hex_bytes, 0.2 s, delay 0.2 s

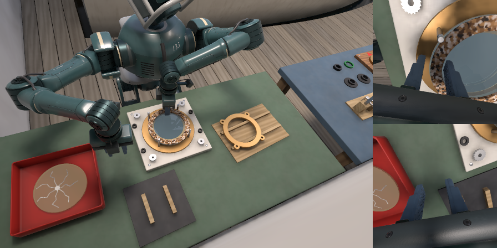R -149 658 299, 1 100 1, 97 -1 23, 35. L 2 736 539, 0 100 0, 14 0 -99, 32. Base. Camera 1652, 10 84 53, 99 -11 0

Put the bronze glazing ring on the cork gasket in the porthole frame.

7FE7FE7F6800800800AEE8008007D9800800800AE4800800800
